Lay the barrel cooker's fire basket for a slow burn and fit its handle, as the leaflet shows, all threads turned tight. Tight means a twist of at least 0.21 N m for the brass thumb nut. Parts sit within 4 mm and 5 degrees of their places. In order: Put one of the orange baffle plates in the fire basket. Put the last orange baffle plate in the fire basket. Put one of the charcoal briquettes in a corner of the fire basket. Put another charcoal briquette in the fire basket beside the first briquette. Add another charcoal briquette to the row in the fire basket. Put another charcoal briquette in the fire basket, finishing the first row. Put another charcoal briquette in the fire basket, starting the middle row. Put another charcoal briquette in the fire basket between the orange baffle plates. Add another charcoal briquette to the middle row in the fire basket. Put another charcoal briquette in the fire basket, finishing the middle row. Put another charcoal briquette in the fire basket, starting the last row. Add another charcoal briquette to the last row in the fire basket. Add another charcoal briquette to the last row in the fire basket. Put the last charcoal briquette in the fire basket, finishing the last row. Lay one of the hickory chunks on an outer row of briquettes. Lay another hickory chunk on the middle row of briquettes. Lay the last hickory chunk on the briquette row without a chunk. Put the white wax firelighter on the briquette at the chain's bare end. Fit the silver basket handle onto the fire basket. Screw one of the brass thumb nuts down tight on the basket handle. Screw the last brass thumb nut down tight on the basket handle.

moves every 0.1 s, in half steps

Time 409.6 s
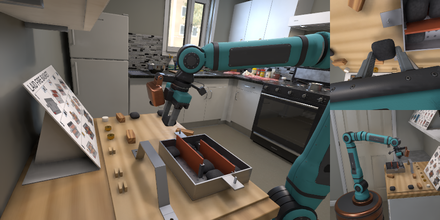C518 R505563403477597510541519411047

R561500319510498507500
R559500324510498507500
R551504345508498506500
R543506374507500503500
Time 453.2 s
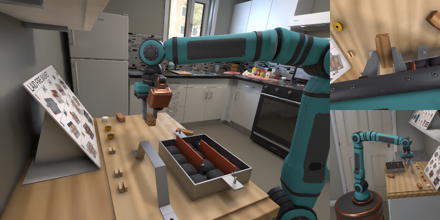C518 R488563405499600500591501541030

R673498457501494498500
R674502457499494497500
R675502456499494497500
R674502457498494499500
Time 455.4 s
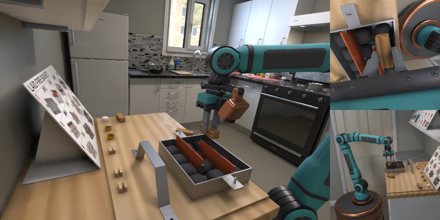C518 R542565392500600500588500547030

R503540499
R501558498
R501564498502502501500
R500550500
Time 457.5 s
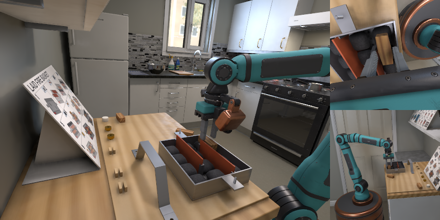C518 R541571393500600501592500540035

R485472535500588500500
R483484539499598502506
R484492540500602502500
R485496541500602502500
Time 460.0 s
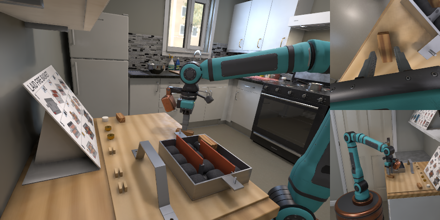C518 R525579426500600500475500403041

R501536498
R501528498500504500500
R502514499500502500500
hold
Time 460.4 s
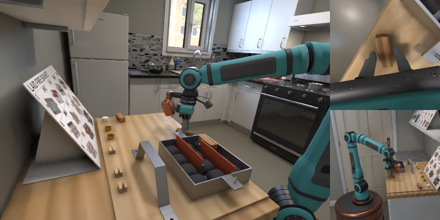C518 R525584426500600500473500404041

R502500499
R502498499500500500496
hold
R502498499500500500496
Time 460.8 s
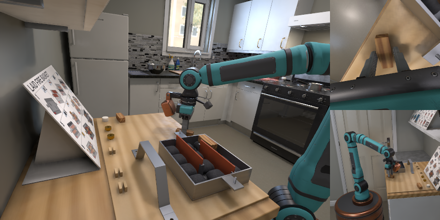C518 R525585426500600500472500404037

hold
R502498499500500500496
hold
R502498499500500500496
hold
R502498499500500500496
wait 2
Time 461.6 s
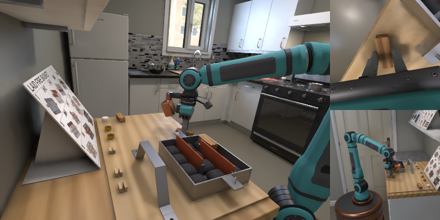C518 R525585426500600500472500404030

R502468499
R503434497500502500500
R504390484500506500500
R508366462500516500500
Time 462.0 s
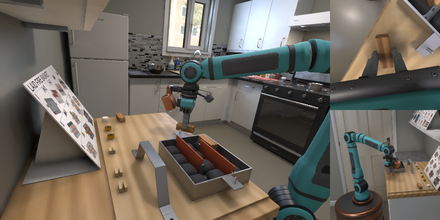C518 R525575425500600500471500404030

R513384419500534500500
R519418374500554500500
R525458340500568500500
R526484322500576500500
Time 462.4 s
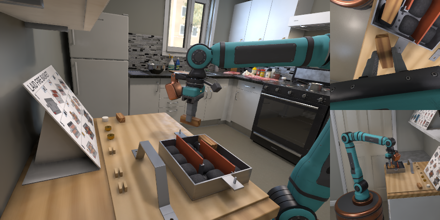C518 R527563411500600501451501413030

R529496314498580501500
R529502317497580499500
R526508340497570500500
R521510369497558500500
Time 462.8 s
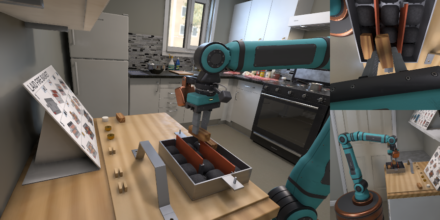C518 R531563382500600501419501442030

R515510415497538500500
R509506453
hold
hold
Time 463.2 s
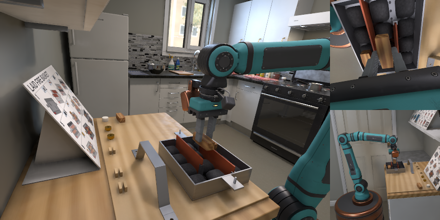C518 R533564374500600500412500452030

hold
hold
R501518498500502500508
R500540500
R498560499498504499500
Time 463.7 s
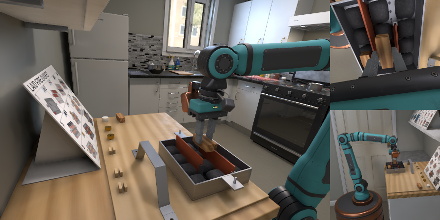C518 R533567373500600500412500453031

R500564500498504499500
R500550500
R502532501
hold
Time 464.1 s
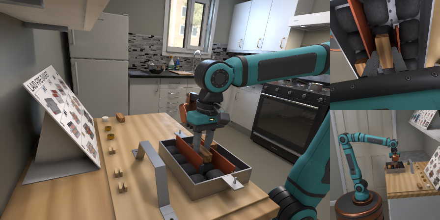C518 R532575373501600499411500455031

hold
hold
hold
R502500501500500500510
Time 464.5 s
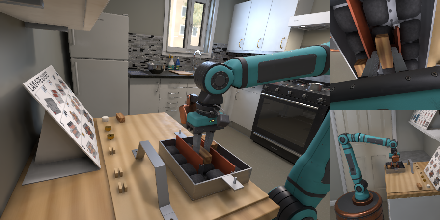C518 R532576373500600499411500455031

R502500501500500500504
hold
hold
hold
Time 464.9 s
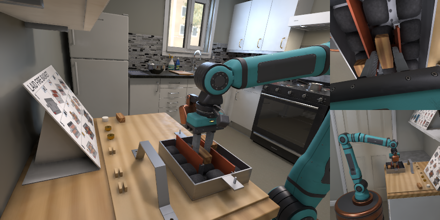C518 R532576373500600499411500455035

hold
hold
hold
R501470498
R499440502
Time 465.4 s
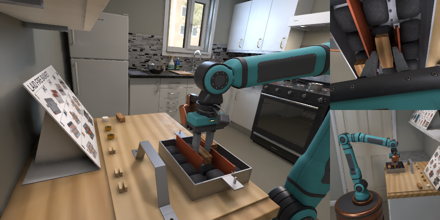C518 R532575373500600499411500455035

R486406515
R467394535500500500506
R435418566500498500500
R407456594500496500500
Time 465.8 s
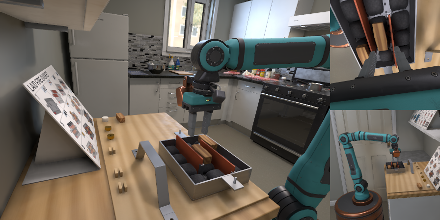C518 R527561379500600499411500454041

R385490616
R376508627500494500500
R372512632
R374514632502494501500
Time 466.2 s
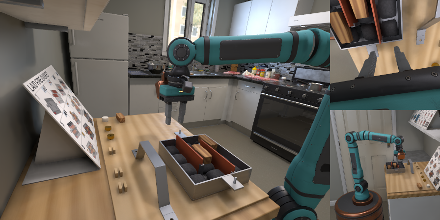C518 R508561397501600498412500452041

R371514633
R372516633504494502500
R370516634
R370518633502494501500
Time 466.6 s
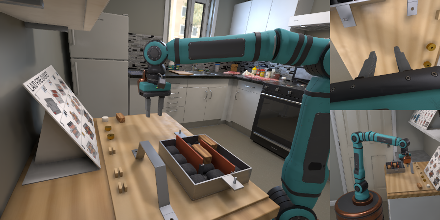C518 R489563416500600499413500450041

R370516633502494501500
R371518631502494501500
R371518631502494501500
R373522629
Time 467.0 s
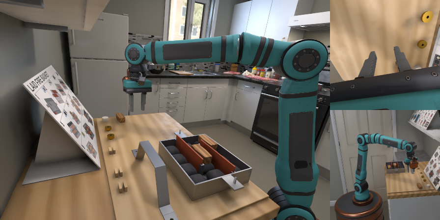C518 R472566433500600499415500447041

R375536627502496501500
R383552620502496501500
R400564602
R421566580
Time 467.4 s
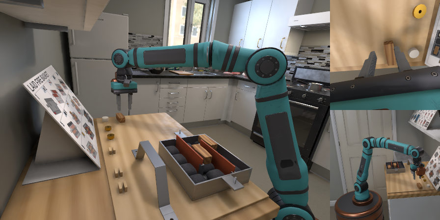C518 R452573453501600499416500446041

R450550551
hold
hold
R499502502
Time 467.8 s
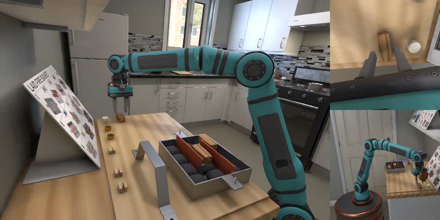C518 R447578458500600500416500445041

hold
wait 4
R502496497
hold
hold
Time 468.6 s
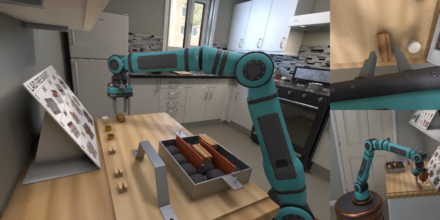C518 R447579458500600500416500445041

R502516497
R502534497
R502538497
R502528497
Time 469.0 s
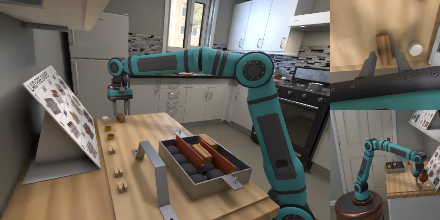C518 R447583458500600500416500445041

hold
R503504499
hold
R503498499502498501496
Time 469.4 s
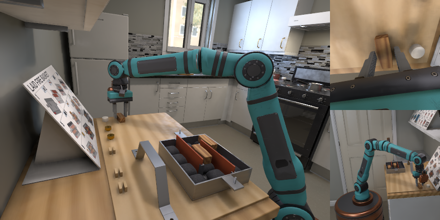C518 R447585457500600500416500445041

hold
R501496498500500500496
R501496498500500500500
R501496498500500500496
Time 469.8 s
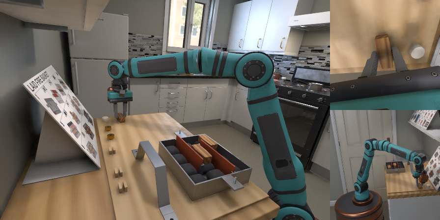C518 R447585457500600500416500445033

hold
R503498499500500500496
hold
R503498499500500500496
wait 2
R503466499
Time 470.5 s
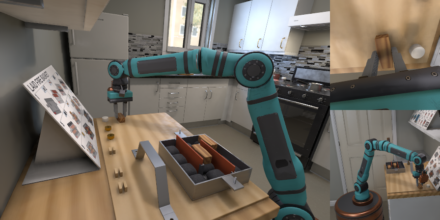C518 R447585458500600500417500445030

R505432496
R513386484
R528360465
R554380428500502500500
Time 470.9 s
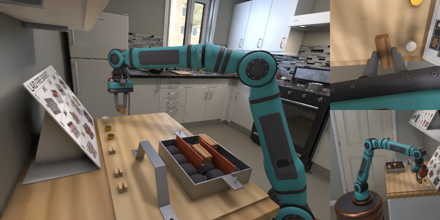C518 R449570455500600500416500445030

R581414391
R602456363500504500500
R613480349500504500500
R617494345
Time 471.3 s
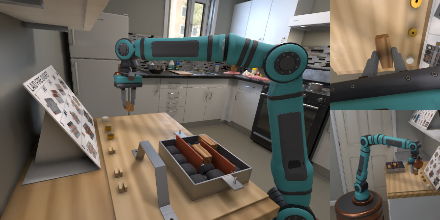C518 R463562436500600501415500447030

R618498345500504500500
R620500344498504499500
R619500343498504499500
R620500344497504501500
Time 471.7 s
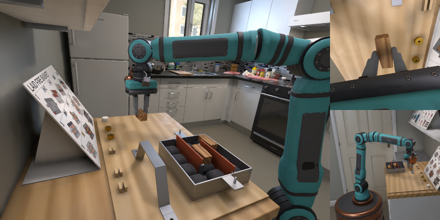C518 R478563416500600501415500448030

R619500343
R620500343498504499500
R619500343498504499500
R619500342498504499500
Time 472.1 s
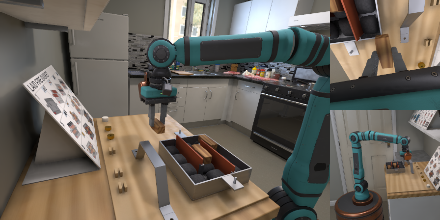C518 R498563389500600501413500450030

R618500342498504499500
R617500344498504499500
R615502347498504499500
R603504365
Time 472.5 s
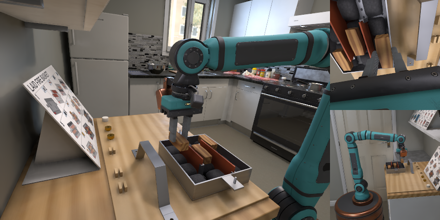C518 R515563366500600501412500452030

R584506389
R556506428498502499500
R531504460
hold
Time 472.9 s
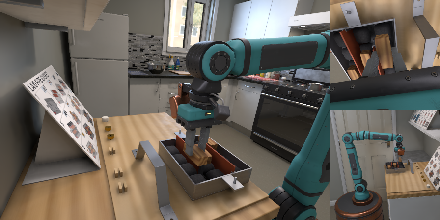C518 R523565355500600500412500452030

hold
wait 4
R501498503
hold
hold
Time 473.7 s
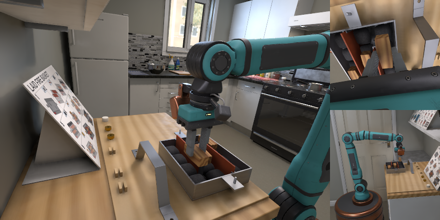C518 R524565354500600500412500453030

R501518503502500501508
R501538503
R501556503504500500500
R501560503504500500500
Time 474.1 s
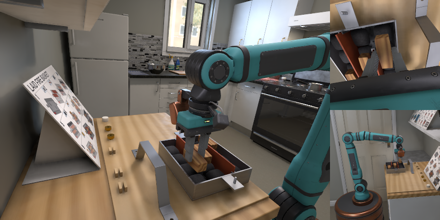C518 R523570355500600501412501453031

R501548503
R502530501
R502514501
hold
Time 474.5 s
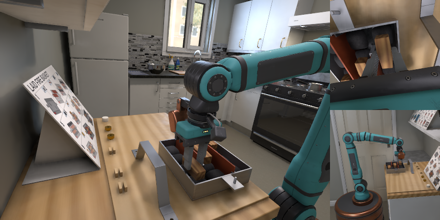C518 R523575355500600503412501453031

hold
hold
hold
R502498501500500500510
R502498501500500500504
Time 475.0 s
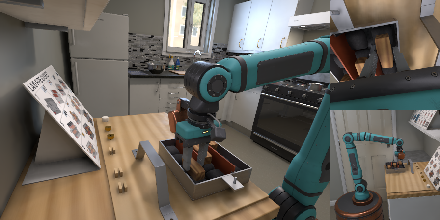C518 R523576355500600503412501453037

hold
hold
hold
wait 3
R500470504
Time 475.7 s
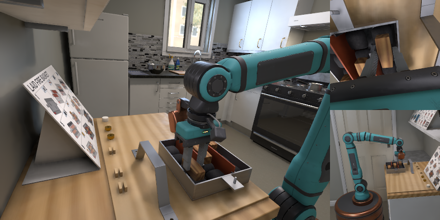C518 R523576355500600503412501453035

R492444511
R460436544
R425448580500500500505
R393472611500502500500
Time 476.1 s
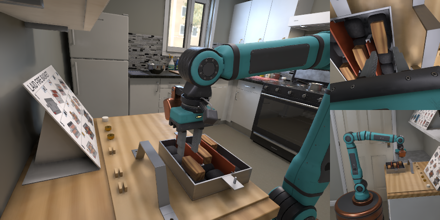C518 R517567361500600502412501453040

R377488627
R373496636500502500500
R370500639499502502500
R369500641499504502500
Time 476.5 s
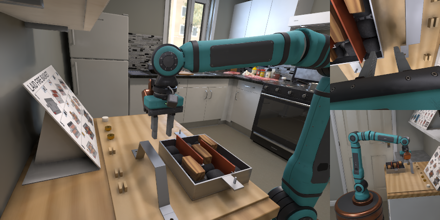C518 R500567378501600502411501453040

R368502641
R368502641
R370502640502502501500
R369502640502502501500
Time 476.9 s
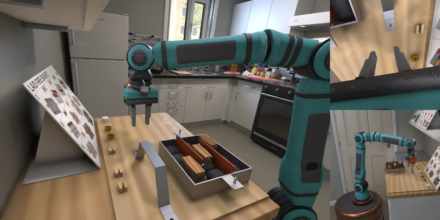C518 R478567402500600501411501455040

R369502640
R367504639499504502500
R369504638
R369504638
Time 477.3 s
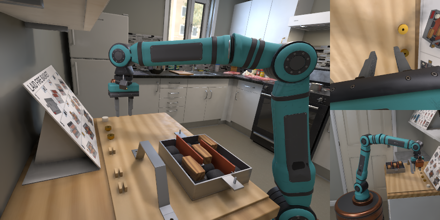C518 R458568422500600500410500456040

R369506636
R371522633502502501500
R377540627
R396558610500502500500
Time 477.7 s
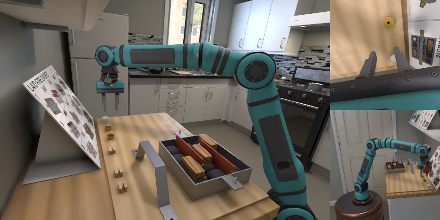C518 R439571442500600500410500457040

R420566586
R450550554
R475530526
R491510509
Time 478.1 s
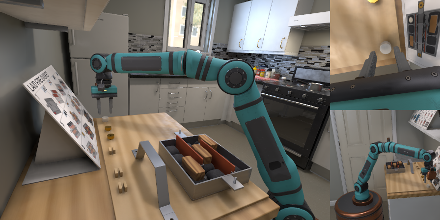C518 R430579451501600500410500457040

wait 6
R504496497
hold
hold
R502508496
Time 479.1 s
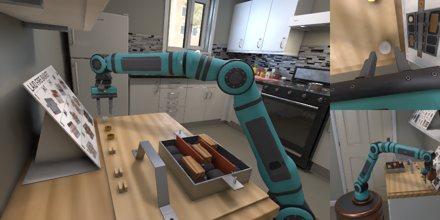C518 R430579451500600500409500457040

R502522496501502503500
R502534496
R504538497
R503530499
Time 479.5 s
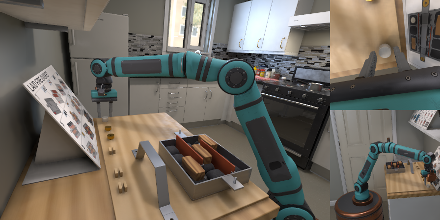C518 R430584451499600500409500458040

R503522499
hold
hold
hold
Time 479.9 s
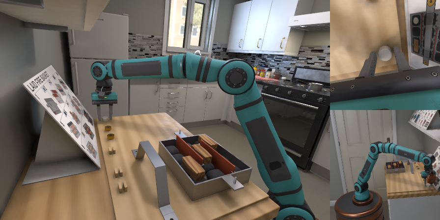C518 R430586451499600500409499458040

R501498498500500500497
R501496498500500500497
R503496499500500500497
R503496499500500500497
